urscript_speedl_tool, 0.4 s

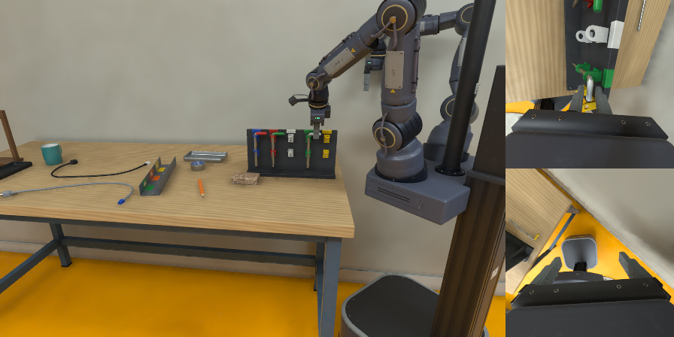R 541 184 1451, 0 100 0, 82 0 57, 110. L 228 309 1150, 6 93 37, 16 -38 91, 21. Base. Camera 1335, -1 36 93, 100 3 0

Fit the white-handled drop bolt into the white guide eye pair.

speedl(in_tool([0.000, 0.000, 0.000, 0.00, 0.00, 0.00]), a=5) # right
rq_move(0) # right
speedl(in_tool([0.000, 0.000, 0.000, 0.00, 0.00, 0.00]), a=5) # left
rq_move(255) # left
set_base([0.000, 0.000, 0.000])
